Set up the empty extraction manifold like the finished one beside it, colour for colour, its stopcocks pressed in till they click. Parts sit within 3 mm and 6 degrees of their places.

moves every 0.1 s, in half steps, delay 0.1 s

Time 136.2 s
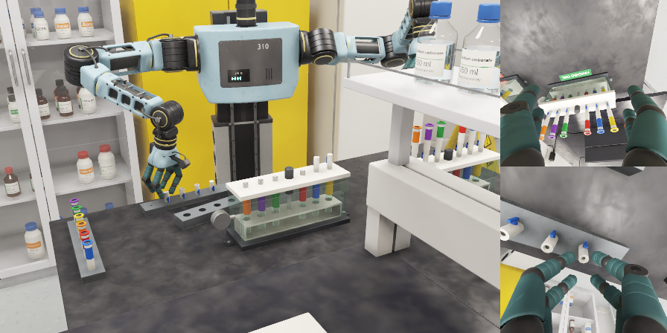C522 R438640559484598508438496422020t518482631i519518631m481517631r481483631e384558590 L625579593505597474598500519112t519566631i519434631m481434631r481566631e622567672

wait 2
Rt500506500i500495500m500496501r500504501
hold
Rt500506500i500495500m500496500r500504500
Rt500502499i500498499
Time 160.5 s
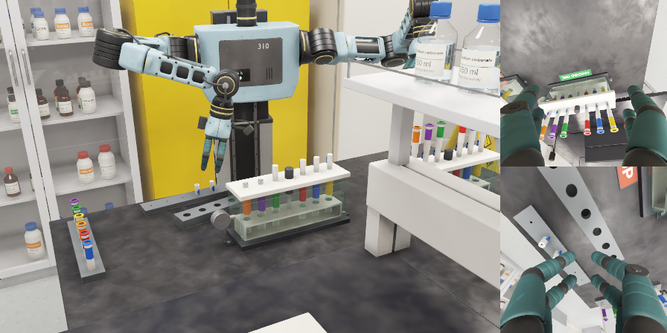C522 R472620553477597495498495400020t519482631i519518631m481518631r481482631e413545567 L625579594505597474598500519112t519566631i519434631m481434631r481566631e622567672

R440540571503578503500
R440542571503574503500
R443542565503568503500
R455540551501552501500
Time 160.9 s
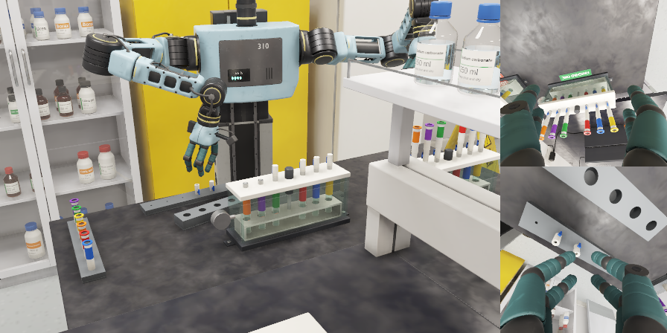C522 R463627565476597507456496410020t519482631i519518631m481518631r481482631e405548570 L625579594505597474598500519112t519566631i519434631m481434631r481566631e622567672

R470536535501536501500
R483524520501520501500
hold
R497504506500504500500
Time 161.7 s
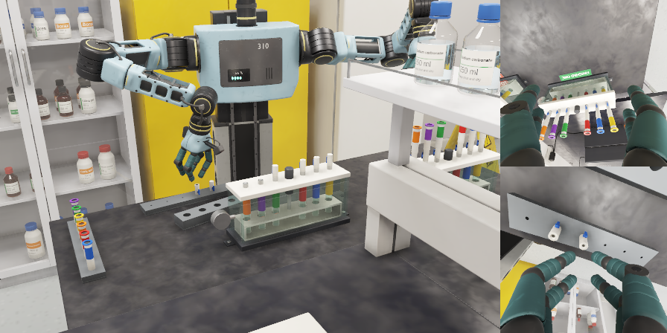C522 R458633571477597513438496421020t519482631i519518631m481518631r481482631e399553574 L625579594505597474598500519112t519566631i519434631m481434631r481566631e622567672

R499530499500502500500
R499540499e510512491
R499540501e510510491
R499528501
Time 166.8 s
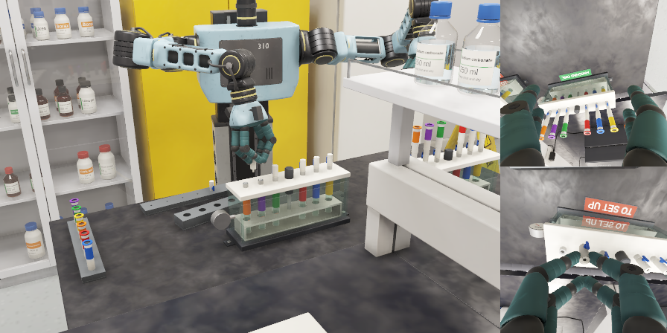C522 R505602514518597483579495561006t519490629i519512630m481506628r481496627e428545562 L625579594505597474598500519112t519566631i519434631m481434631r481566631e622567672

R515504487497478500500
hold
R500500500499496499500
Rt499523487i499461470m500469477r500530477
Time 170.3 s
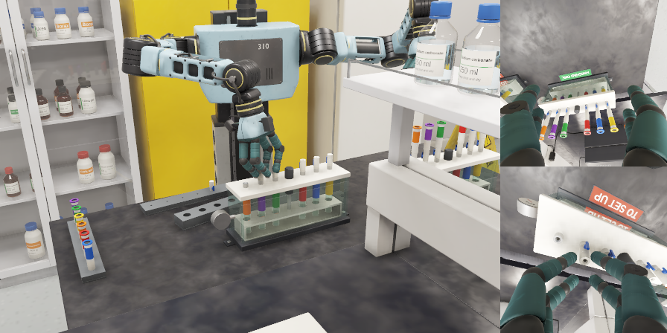C522 R509607510522596486567496574018t518483631i519517631m481516630r481484630e432549560 L625579594505597474598500519112t519566631i519434631m481434631r481566631e622568672

hold
Rt501499500
R499488501r500499500
R499472501
R494454505500504500500
R489446512500512500500
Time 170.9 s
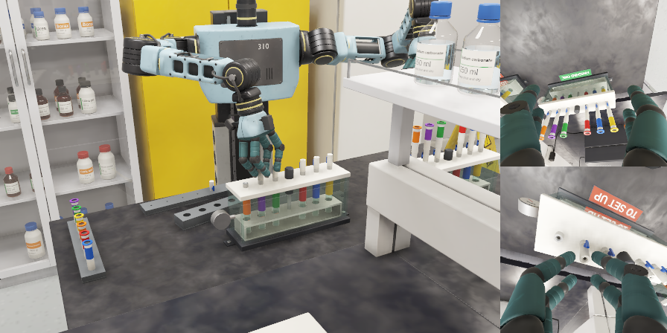C522 R509606510522597486567496574020t519482631i519518631m481518631r481482631e432548560 L625579594505597474598500519112t519566631i519434631m481434631r481566631e622568672

R480458526500528500500
R470484541500548500500
R461508552500566500500e458476513
R456522556500576500500e460478515
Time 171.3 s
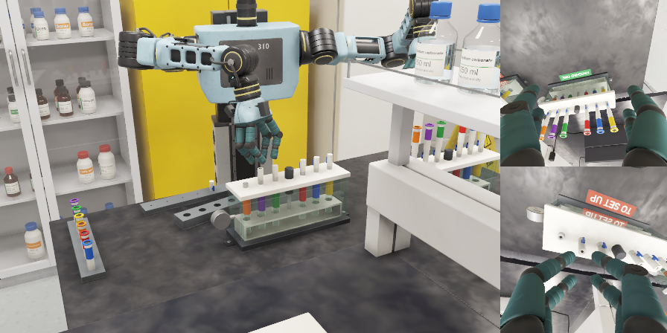C522 R506599513520596483576496565020t519482631i519518631m481518631r481482631e429545562 L625579594505597474598500519112t519566631i519434631m481434631r481566631e622568672

R455528557501578499500e464482514
R456530556501580499500e474488510
R458530554501580499500e481488509
R458530554500582500500
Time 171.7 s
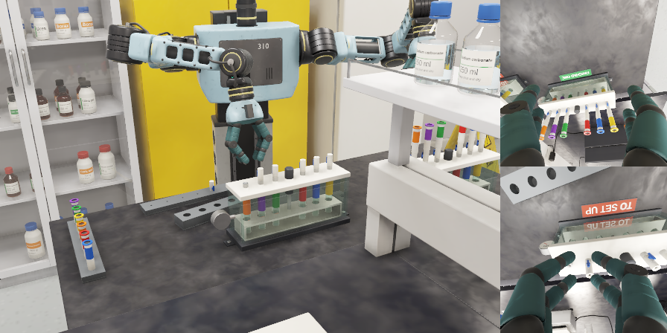C522 R499603522511596476596496527020t519482631i519518631m481518631r481482631e422542564 L625579594505597474598500519112t519566631i519434631m481434631r481566631e622567672

R458530554501582501500
R459528556501582501500
R459528556501580499500
R460528555501580499500
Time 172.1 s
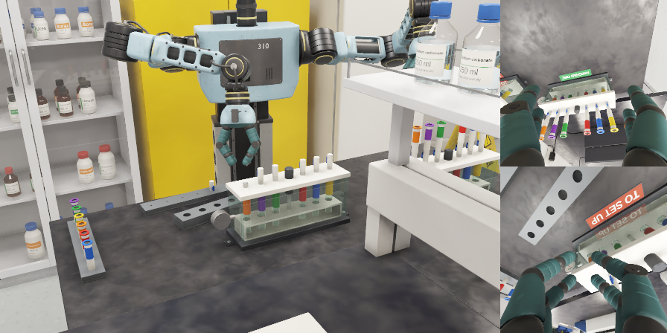C522 R492608531499596473598496481020t519482631i519518631m481518631r481482631e420540565 L625579594505597474598500519112t519566631i519434631m481434631r481566631e622567672

R462528556500580500500e500500500
R462528556500582500500e503496500
R463526558500582500500
R464526559500582500500
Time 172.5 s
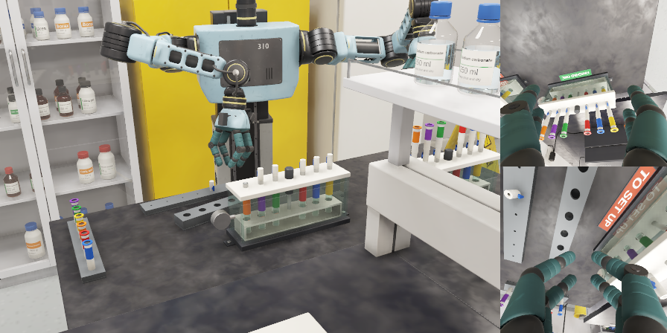C522 R486613540488596476580495440020t519482631i519518631m481518631r481482631e420540565 L625579594505597474598500519112t519566631i519434631m481434631r481566631e622567672

R464526559500582500500
R466528561500582500500
R466528561501580499500
R467528562501580499500e490512501
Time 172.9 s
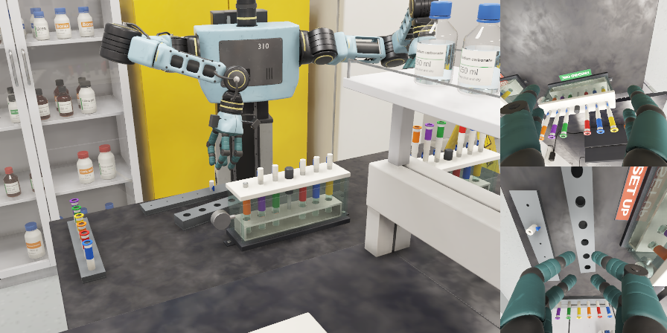C522 R480618549479596484544495411020t519482631i519518631m481518631r481482631e419542565 L625579594505597474598500519112t519566631i519434631m481434631r481566631e622567672

R467528565503580500500e486512502
R468530566501582501500e486512502
R468530566501582501500e481516503
R467532568500582500500e474516507
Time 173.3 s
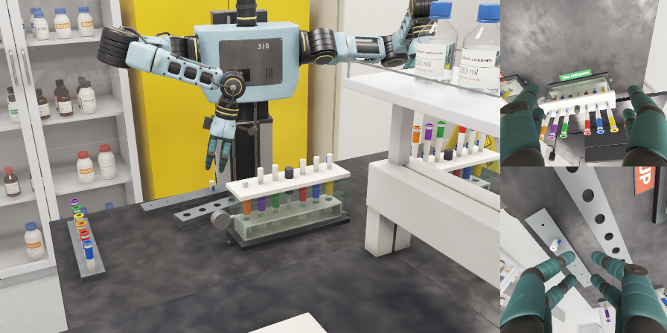C522 R475622560474597496501496400020t519482631i519518631m481518631r481482631e417544565 L625579594505597474598500519112t519566631i519434631m481434631r481566631e622567672

R468532566500578500500
R470534565500574500500
R476536557500564500500
R482534543500550500500
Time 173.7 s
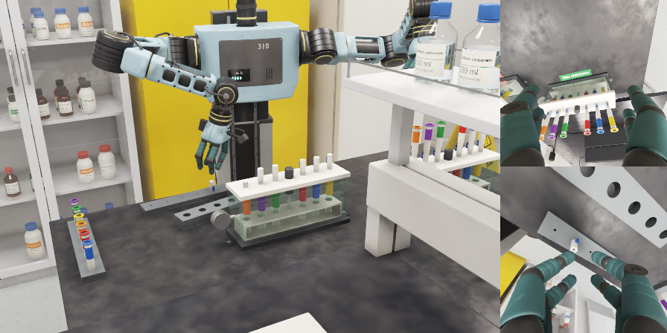C522 R470628570475597507457495410020t519482631i519518631m481518631r481482631e413547567 L625579594505597474598500519112t519566631i519434631m481434631r481566631e622567672

R487526528500532500500
R494516514
hold
hold
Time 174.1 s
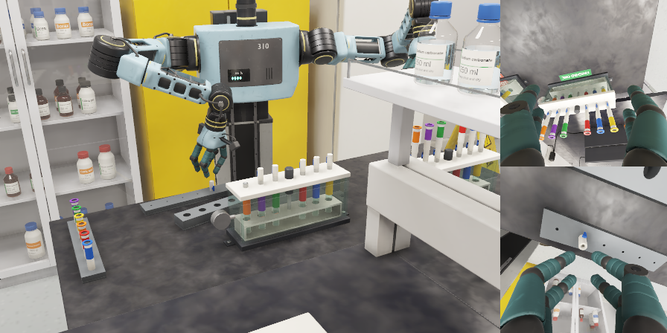C522 R468632576477597512438495422020t519482631i519518631m481518631r481482631e410550567 L625579594505597474598500519112t519566631i519434631m481434631r481566631e622567672

hold
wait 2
R497514500
R497530500501500499500
R497540500
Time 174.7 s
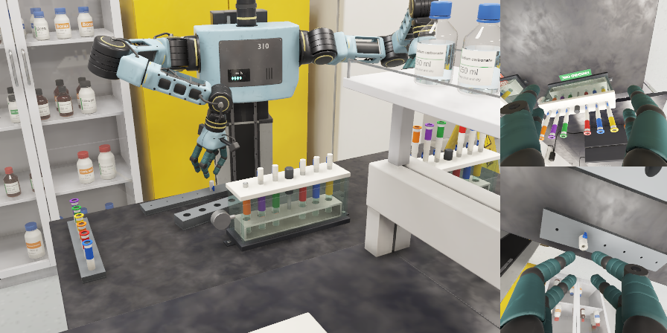C522 R468633576477597512438495422020t519482631i519518631m481518631r481482631e410550567 L625579594505597474598500519112t519566631i519434631m481434631r481566631e622567672

R497540500
R497530503
hold
hold
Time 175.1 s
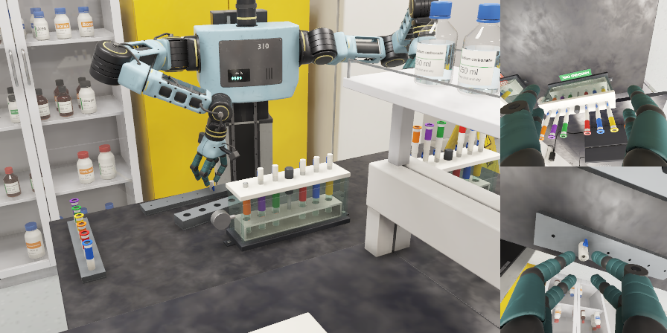C522 R468639576477596513438496422020t519482631i519518631m481518631r481482631e411554566 L625579594505597474598500519112t519566631i519434631m481434631r481566631e622567672

hold
hold
Rt500505500i500495500m500495500r500505500
hold
Rt500505500i500495500m500495500r500505500
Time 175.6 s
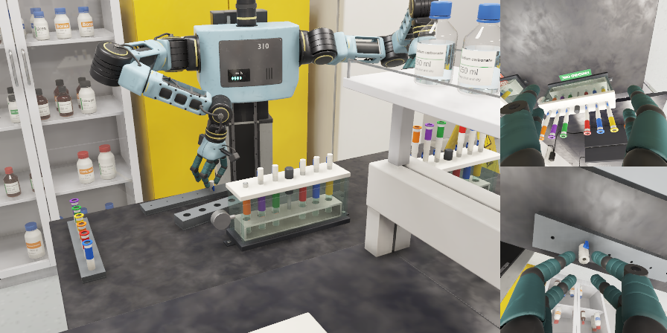C522 R468640576477597513438496422019t519482631i519518631m481517631r481482631e411554566 L625579594505597474598500519112t519566631i519434631m481434631r481566631e622567672

Rt500501500i500499500m500499500r500501500
Rt500509496i500486494m500486494r500514494
Rt500520490i500470483m500471483r500529484
R497496500t500528483i500460471m500461471r500538472
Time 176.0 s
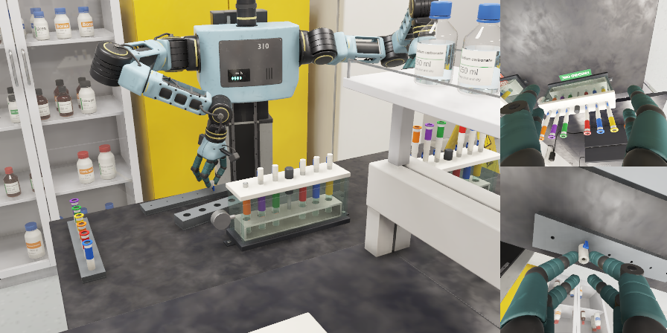C522 R468640576478597513438496422010t519487631i519513631m481512631r481488630e411554566 L625579594505597474598500519112t519566631i519434631m481434631r481566631e622567672

R497480500t500526485i500462473m500469477r500531477
R497462500500498500500r500530478
R500444494500488500500t499524486i500463474m500471478r500529478e500468506
R502434485500472500500
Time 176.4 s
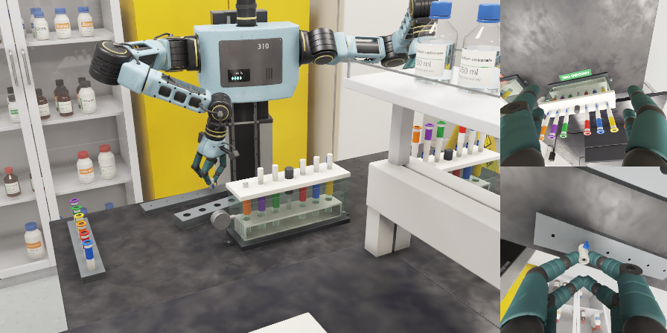C522 R468638576478597513438496422006t519489629i519511630m481504628r481495628e410553567 L625579594505597474598500519112t519566631i519434631m481434631r481566631e622567672

R507436469500454500500
R512442454501438501500
R516452443501428501500t501523487i500464474m500471479r500529479
R517460436500422500500
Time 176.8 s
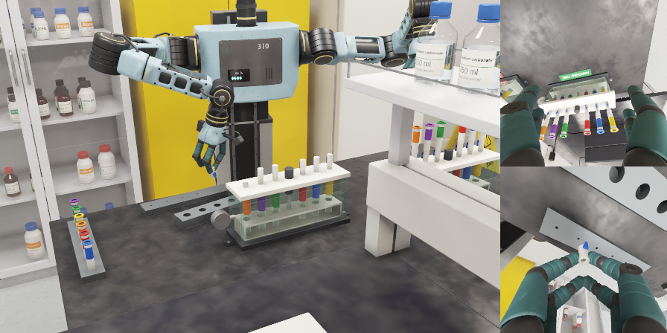C522 R469628571475597508456496410006t518489629i519511630m481504628r481495628e411547567 L625579594505597474598500519112t519566631i519434631m481434631r481566631e622567672

R519466434499420501500
R520470433497420500500e520482495
R520474436500420500500e519480497
R520474436500422500500
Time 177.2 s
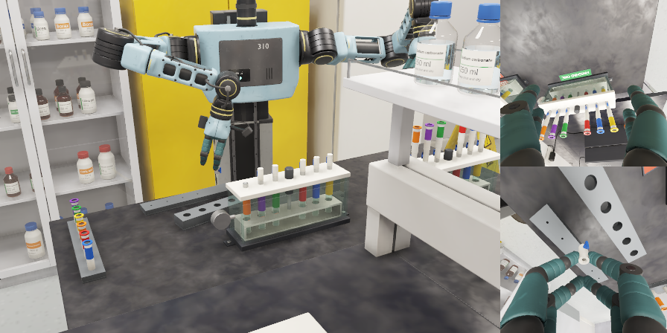C522 R472622560474596497499496400006t519489629i519511630m481505628r481495628e414544566 L625579594505597474598500519112t519566631i519434631m481434631r481566631e622567672

R522476437500422500500
R522476437499420499500
R523476439499420499500
R524476440499420499500
